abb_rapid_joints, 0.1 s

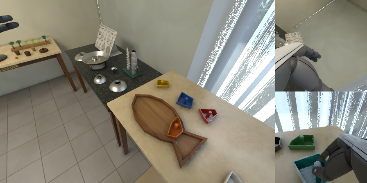R joints -39 16 54 111 38 -42 57, 212 -622 71, 60 9 -80, 15 -99 0, 5, tips 15 32 124, 16 59 125, 7 44 67. L joints -1 43 62 131 94 -61 88, 365 400 529, 54 -83 17, -84 -53 9, 96, tips 15 12 123, 21 -106 124, 4 -106 125. Torso joints 388. Base. Camera 124 16 609, 71 15 -69, 20 -98 0
T_ROB_R: MoveAbsJ [-38.9,16.0,54.4,110.9,38.1,-41.6,57.1], vmax, fine, tool0;
T_ROB_R: g_MoveTo 4.6;
T_ROB_R: Set_thumb [14.9,32.2,124.1];
T_ROB_R: Set_index [15.7,59.4,125.3];
T_ROB_R: Set_middle [6.8,44.3,66.5];
T_ROB_L: MoveAbsJ [-1.2,43.4,61.7,130.8,93.8,-61.4,88.2], vmax, fine, tool0;
T_ROB_L: g_MoveTo 96.0;
T_ROB_L: Set_thumb [15.1,11.9,123.1];
T_ROB_L: Set_index [21.2,-105.6,124.3];
T_ROB_L: Set_middle [4.1,-106.1,125.3];
Set_torso [388.2];
Set_base [0.0,0.0,0.0];

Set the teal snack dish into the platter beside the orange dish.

T_ROB_R: MoveAbsJ [-38.3,15.6,56.0,119.9,35.0,-49.9,61.8], vmax, fine, tool0;
T_ROB_R: g_MoveTo 0.0;
T_ROB_R: Set_thumb [16.5,46.6,119.2];
T_ROB_R: Set_index [18.1,45.1,120.3];
T_ROB_R: Set_middle [6.8,44.3,63.5];
T_ROB_L: MoveAbsJ [-1.2,43.4,61.6,130.7,93.8,-61.4,88.2], vmax, fine, tool0;
Set_base [-0.3,0.0,0.0];
